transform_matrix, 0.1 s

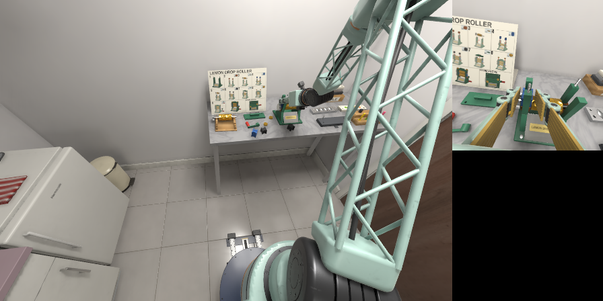R 941 -304 149, 80 1 -60, 1 -100 -1, 43. Base. Camera 57 201 741, 64 -8 -76, -12 -99 0
matrix: 0.598 0.005 0.802 0.941 -0.004 -1.000 0.009 -0.304 0.802 -0.008 -0.598 0.149; gripper: 0.043
base: 0.000 0.000 0.000

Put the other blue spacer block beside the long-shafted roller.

matrix: 0.598 0.005 0.801 0.934 -0.004 -1.000 0.009 -0.303 0.801 -0.008 -0.598 0.153; gripper: 0.050
